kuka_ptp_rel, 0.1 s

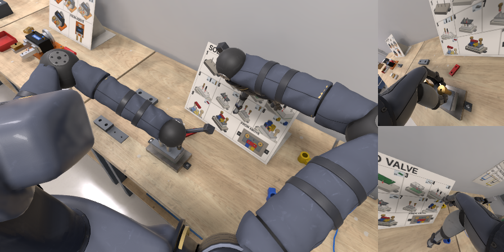R joints 113 42 -108 106 -106 103 -61, 543 -255 252, 0 0 -100, 50 -87 0, 96, tips 15 -12 123, 21 106 124, 4 106 125, -13 107 122, -28 104 102. L joints 101 4 -114 109 63 -87 130, 460 -29 107, 0 0 -100, -94 -35 0, 19, tips 15 -30 124, 24 -63 125, 6 -64 125, -10 -40 66, -21 -39 59. Torso joints 758. Base. Camera 22 -191 799, 59 16 -79, 23 -97 -3

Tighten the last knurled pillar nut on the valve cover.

R: PTP_REL {A1 0.03, A2 0.05, A3 0.01, A4 0.09, A5 0.01, A6 0.03, A7 0.04}
L: PTP_REL {A1 0.02, A2 -0.02, A3 0.01, A4 0.06, A5 0.01, A6 -0.04, A7 0.06}
L: GRIP(1.3)
L: SET_thumb({thumb_x 1.1, thumb_y -6.1, thumb_z -2.8})
L: SET_index({index_x -0.8, index_y 2.9, index_z -1.2})
L: SET_middle({middle_x 0.0, middle_y 2.6, middle_z -1.5})
